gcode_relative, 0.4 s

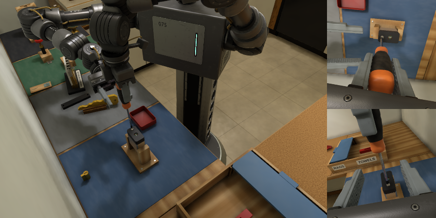R 480 -45 1136, 48 84 -26, 87 -49 0, 60. L 504 1 1197, 0 0 -100, 58 82 0, 29. Base. Camera 920 370 1689, -60 -35 -72, -46 89 -4

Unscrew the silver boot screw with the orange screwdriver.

T2 G91 G1 X0.5 Y1.1 Z-0.3 A-0.3 B-0.2 C-50.6 S0.2
